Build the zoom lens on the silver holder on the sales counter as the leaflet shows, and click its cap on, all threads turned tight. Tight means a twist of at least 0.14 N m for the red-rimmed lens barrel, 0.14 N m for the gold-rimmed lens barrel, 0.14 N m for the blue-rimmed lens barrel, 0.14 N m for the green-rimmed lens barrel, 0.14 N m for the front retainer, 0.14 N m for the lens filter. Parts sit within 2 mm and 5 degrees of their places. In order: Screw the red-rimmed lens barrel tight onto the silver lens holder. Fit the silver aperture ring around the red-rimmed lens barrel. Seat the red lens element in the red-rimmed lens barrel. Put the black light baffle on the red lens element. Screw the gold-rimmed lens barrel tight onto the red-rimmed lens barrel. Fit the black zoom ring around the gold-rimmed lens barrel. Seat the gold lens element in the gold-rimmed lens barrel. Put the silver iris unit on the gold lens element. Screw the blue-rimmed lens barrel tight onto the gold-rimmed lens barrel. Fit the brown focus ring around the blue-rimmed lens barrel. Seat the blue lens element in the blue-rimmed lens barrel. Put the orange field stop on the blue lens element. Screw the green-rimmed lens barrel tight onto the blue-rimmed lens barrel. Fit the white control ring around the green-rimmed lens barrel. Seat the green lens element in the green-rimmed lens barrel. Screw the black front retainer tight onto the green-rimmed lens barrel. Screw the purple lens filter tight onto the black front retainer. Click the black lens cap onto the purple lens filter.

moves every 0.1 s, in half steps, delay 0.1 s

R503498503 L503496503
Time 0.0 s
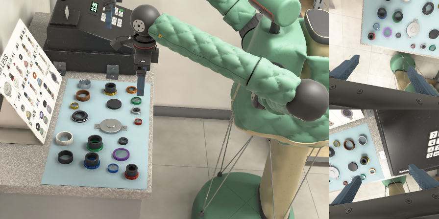C536 R470739710500600500504500600110e527703822 L504725583500600500504500600110e619697537

R503494503 L503494503
R501486502e491494489 L503486503e487486502
R502474501e491482489 L501474502e487474502
R504464501e490472491 L503462503e487462502
R505456504e492466491 L504454501e489456503
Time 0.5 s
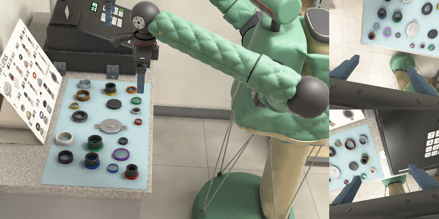C536 R470735709500600500504500600110e527700821 L504722583500600500504500600110e619695537

R503446503e493460489 L504446501e488450505
R501442502e493458488 L503440503e488446507
R502446501e493458488 L503446503e486448506
R503454503e493462489 L503454503e486454504
R503458503e490466491 L501458502e487458502
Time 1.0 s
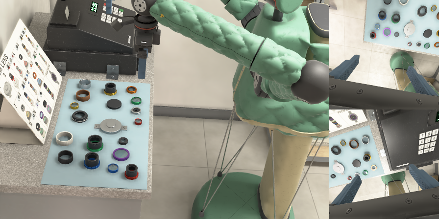C536 R470722709500600500504500600110e527688821 L504708583500600500504500600110e619683538

R503458503e490466491 L501456502e487456502
R504454501e491462489 L503454503e487454502
R503452503e493460489 L505452504e489452503
R503452503e491462489 L505452504e487454502
R503454503e491464489 L503452503e486452504
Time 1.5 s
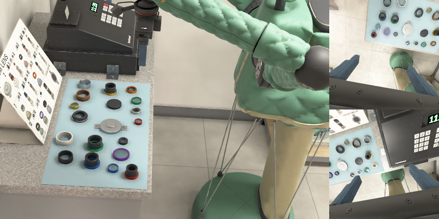C536 R470711710500600500504500600110e527677821 L504697583500600500504500600110e620672538

R502456501e491464489 L501454502e487454502
R501456502e491462489 L502454501e487454502
R503456503e491462489 L504454501e487454502
R503454503e493462489 L503454503e487454502
R503454503e491464489 L505454504e486454504
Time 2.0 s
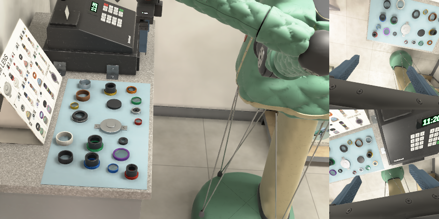C536 R470700709500600500504500600110e527665821 L504686583500600500504500600110e620660538

R503454503e491464489 L503454503e486454504
R503456503e491464489 L503456503e486454504
R503462503e491466489 L503460503e485458502
R504470501e488470490 L503468503e486462498
R504480501e488484490 L503480503e485474500
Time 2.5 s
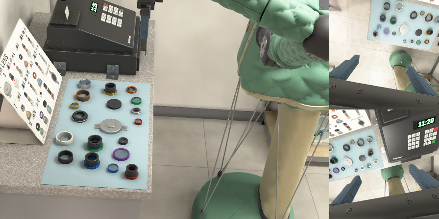C536 R470689710500600500504500600110e527654822 L504675583500600500504500600110e620649538

R501490502
hold
hold
hold
hold
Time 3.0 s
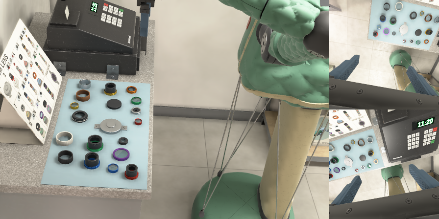C536 R470688709500600500504500600110e527652822 L504674583500600500504500600110e619647537

hold
L504496501
L504498499
L506498495500498500500
L506498493500496500500
L509498492499494502500
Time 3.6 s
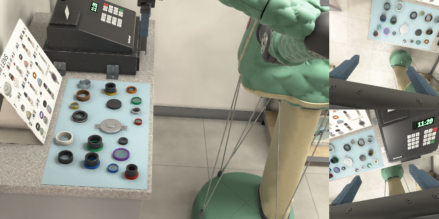C536 R470688709500600500504500600110e527652822 L504674582500600500504500600110e620647537

L510500488499494502500e499498502
L513500485500492500500
L513500483500492500500
L514502481499490502500
L513504479499490502500e505504497
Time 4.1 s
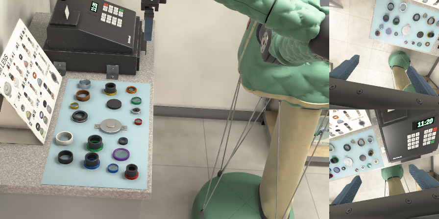C536 R470688710500600500504500600110e527652822 L506675578500600500497500600110e623649536

L514506475500488500500e507502498
L516506474500488500500e507506496
L518508474501486502500e508512494
L519508472501486502500e511514493
L520510468500486500500e509514492
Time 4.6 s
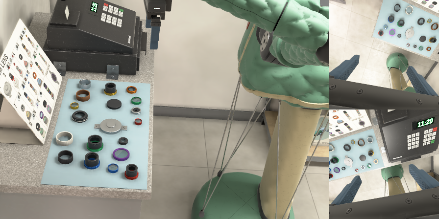C536 R470688709500600500504500600110e527652822 L509678571498600501487499599110e628652534

L520514468500484500500e509514492
R503498503 L520516468502484501500e511516491
L522516467502482501500
L522518467502482501500
L522522467502482501500
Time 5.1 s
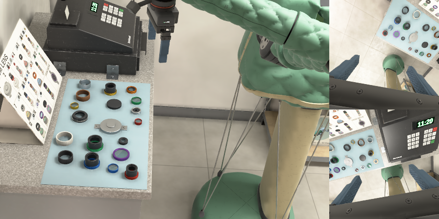C536 R470688709500600500504500600110e527652822 L513682562498600502472497596110e635658531

L520522468502482501500
L520524468502482501500
L522526469502482501500
L522530469502480501500e508532488
L521530471502480499500e505538485
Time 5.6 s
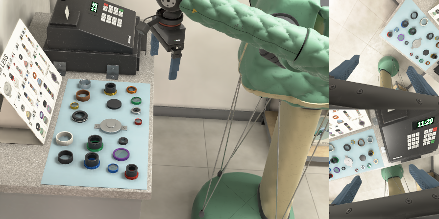C536 R470688709500600500504500600110e527652822 L518690552496600504457495590110e642666528

L519534472502482499500e501542484
L516536474502482499500e500540485
L515538477502480499500e500540485
L515538479502480499500e496544484
L513538483504482499500e494546484
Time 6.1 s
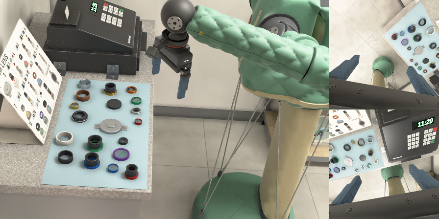C536 R470688709500600500504500600110e527652822 L522700544496600506441493581110e646675524

L511540484504484499500e493550483
L508540486502482499500e489554482
L505542489503482497500e486552483
L504542493503482497500e484552485
L502544494503484497500e484552485
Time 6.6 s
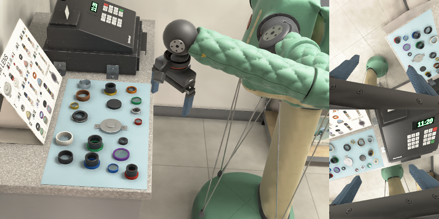C536 R470688709500600500504500600110e527652822 L524711540496599510429491569110e649686521

L501542498502484499500e481550486
L498540499502484499500e477550487
L497540503503484497500e477550487
L494542507503486497500e472548488
L493540508501486496500e472542489
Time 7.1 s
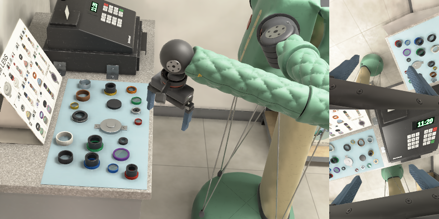C536 R470688710500600500504500600110e527652822 L523723538497599512419490558110e648698519

L490536512501486498500e467544490
L488534513501486498500e469542491
L487534515501488498500e465540492
L487532515501488496500e467536492
L487530517501488498500e464534493
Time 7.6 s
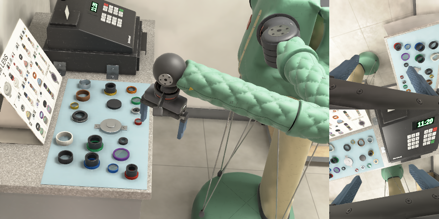C536 R470688709500600500504500600110e527652822 L520734541498599513412492547110e643708517

L486528519499490498500e466530494
L485526521499490498500e462526495
L485524521499490498500e464524495
L485522523499490498500e464522495
L484518520499490498500e464520495
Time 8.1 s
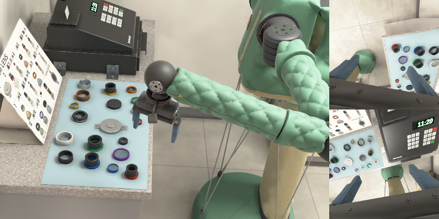C536 R470688710500600500504500600110e527652822 L515743545499599513408494538110e638715516

L484516520498490499500e461516497
L485516521498492499500e463512497
L485514523496492499500e464510495
L485512521496492499500e463508497
L485510521496492499500e463508497
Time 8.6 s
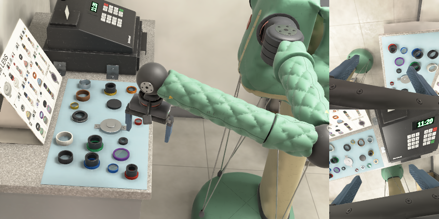C536 R470688709500600500504500600110e527652822 L510748550500599511405497530110e631719515

L486508519496492499500e465506498
Re489506486 L488508519496494499500e466506500
L488506519496494499500e468502501
L488504517496494501500e468500501
L491504516496494501500e471500500
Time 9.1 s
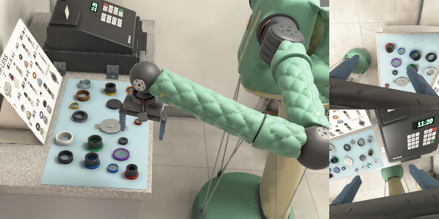C536 R470688709500600500504500600110e527652822 L506751555501600507403499524110e625720515

L491502516498494501500e471500500
Re489506486 L491500516498494499500e470500501
L492500514496494499500
L492498512496496501500
L495502511496496501500
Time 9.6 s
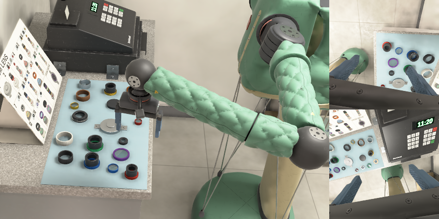C536 R470688709500600500504500600110e527652822 L503753558501600504402500518110e621721516

L495498509498496501500
L495498509498496499500
L497498510498496499500
L497498510498496501500
L498496508498498501500
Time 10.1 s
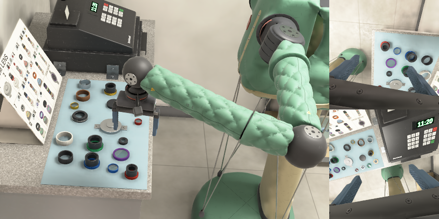C536 R470688710500600500504500600110e527652822 L501754560501600502401500515110e618720516

L498496506
L498496506498498499500
hold
L501496504
hold
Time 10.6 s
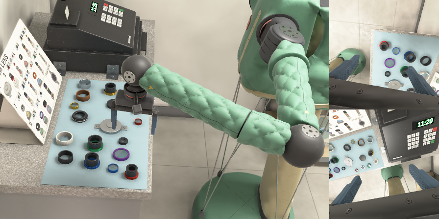C536 R470688709500600500504500600110e527652822 L500754562500600500401500513110e616720516

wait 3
L503496503
L505494504
hold
L505494504
hold
hold
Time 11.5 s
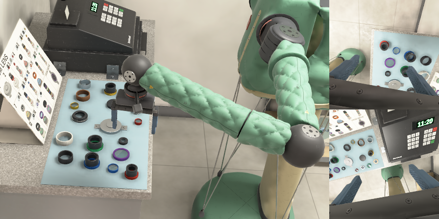C536 R470688709500600500504500600110e527652822 L500753562500600500401500513110e616720516

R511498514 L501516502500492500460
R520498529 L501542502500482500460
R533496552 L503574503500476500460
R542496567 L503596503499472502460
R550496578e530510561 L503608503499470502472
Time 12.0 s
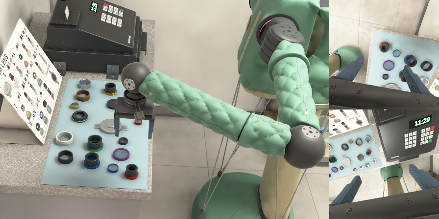C536 R474688715500600500504500600110e530653828 L500763562501600500400501502080e617720516

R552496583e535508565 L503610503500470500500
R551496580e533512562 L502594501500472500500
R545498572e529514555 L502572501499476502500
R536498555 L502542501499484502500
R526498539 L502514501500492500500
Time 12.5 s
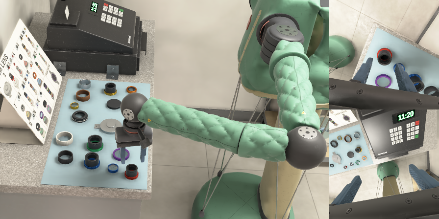C536 R486688734500600500504500600110e541656847 L500788562500600500403500477052e618722516

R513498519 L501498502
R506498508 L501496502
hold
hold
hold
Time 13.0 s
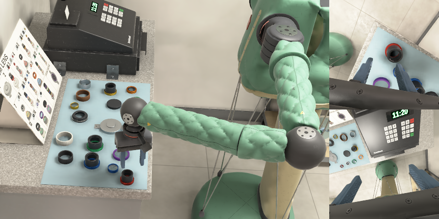C536 R489688739500600500504500600110e544657851 L500791562500600500404500473052e618722516

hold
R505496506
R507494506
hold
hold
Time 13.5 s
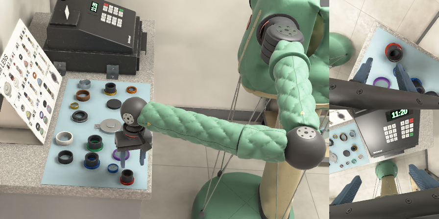C536 R490687740500600500504500600110e544657852 L500791562500600500404500473052e618722516

hold
L497494491500504500500
L491492481500510500500
L488492471499512502500
L488496469499512502500
L492500479500508500500
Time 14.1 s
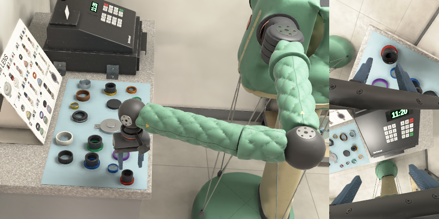C536 R490687740500600500504500600110e544657852 L498790558500600500402500479052e617722516

L498500493498504499500
hold
hold
hold
hold
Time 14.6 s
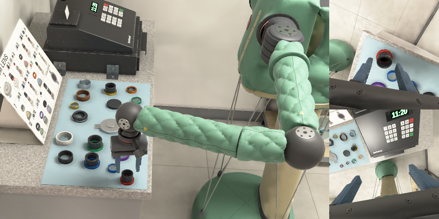C536 R490687740500600500504500600110e544657852 L497791555500600500401500483052e617722516

L501516502
L499536502
L502540501
L502530501
L503514503
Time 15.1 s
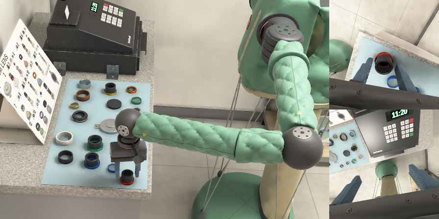C536 R490688739500600500504500600110e544657852 L497798555500600500402500483052e616722516

L503502503
hold
hold
L502496501500500500481
hold
